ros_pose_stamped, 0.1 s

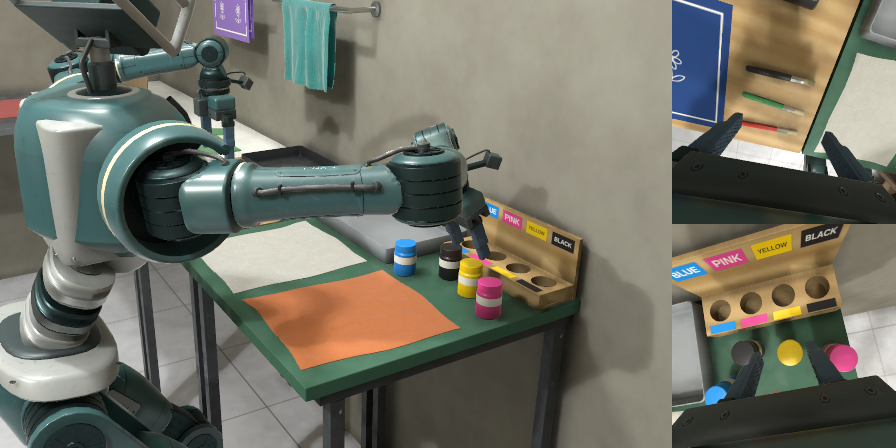R 575 -200 894, 42 0 -91, -2 -100 0, 60. L 357 388 961, 0 0 -100, 0 -100 0, 110. Base. Camera -236 -1079 1387, 49 79 -36, 85 -52 0
right_pose: {position: {x: 0.5747, y: -0.2003, z: 0.8942}, orientation: {x: -0.976, y: 0.011, z: -0.215, w: 0.000}}
right_gripper: {position: 0.0597}
left_pose: {position: {x: 0.3574, y: 0.3883, z: 0.9606}, orientation: {x: -1.000, y: 0.000, z: 0.000, w: 0.000}}
left_gripper: {position: 0.1100}
base: {forward: 0.0000, left: 0.0000, turn_left: 0.000}

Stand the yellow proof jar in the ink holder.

right_pose: {position: {x: 0.5738, y: -0.2021, z: 0.8692}, orientation: {x: -0.977, y: 0.011, z: -0.215, w: 0.000}}
base: {forward: 0.0001, left: 0.0001, turn_left: 0.000}
